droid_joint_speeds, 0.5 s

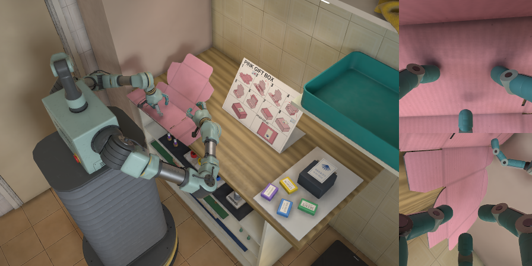R joints 42 34 -56 95 104 -37 -57, 549 1 917, 33 89 -31, -24 40 88, 34, tips 0 -25 147, 22 12 147, -21 12 147. L joints 40 40 -52 116 86 -120 37, 466 216 823, 24 0 -97, -49 86 -12, 65, tips 0 40 146, 36 -20 146, -35 -20 147. Torso joints 386. Base. Camera -184 -1024 2191, 38 53 -76, 77 -63 -5

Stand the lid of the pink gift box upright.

[-0.03, -0.35, 0.36, -0.76, 0.55, -0.45, -0.86, 0.76, 0.000, 0.000, 0.000, 0.000, 0.000, 0.000, 0.000, 0.000, 0.000, 0.00, 0.00, 0.00, 0.00, 0.00, 0.00, 0.00, 0.55, 0.000, 0.000, 0.000, -0.003, -0.001, 0.002, 0.000, 0.000, 0.000, 0.000, 0.000, 0.000, 0.000]
